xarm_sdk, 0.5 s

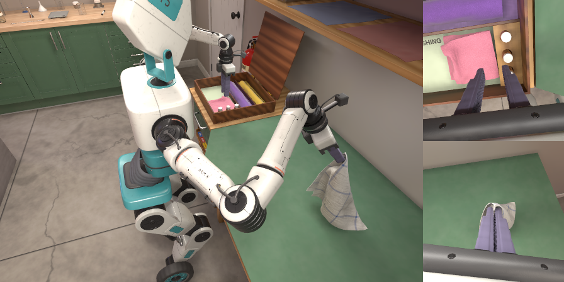R 510 -429 262, 60 -18 -78, -35 -93 -5, 2. L 421 260 132, 0 0 -100, -3 -100 0, 33. Base. Camera -36 -818 812, 25 71 -66, 94 -34 -1
right.set_servo_cartesian([510.0, -429.0, 262.3, -176.1, -38.6, -23.3])
right.set_gripper_position(12)
left.set_servo_cartesian([420.7, 259.7, 131.8, -179.8, 0.2, -1.6])
left.set_gripper_position(219)
base.move(0.0, 0.0, 0.0)

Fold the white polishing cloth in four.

right.set_servo_cartesian([486.2, -352.7, 337.2, -174.4, -44.6, -18.7])
right.set_gripper_position(4)
left.set_servo_cartesian([420.6, 259.7, 131.9, -179.9, 0.1, -1.6])
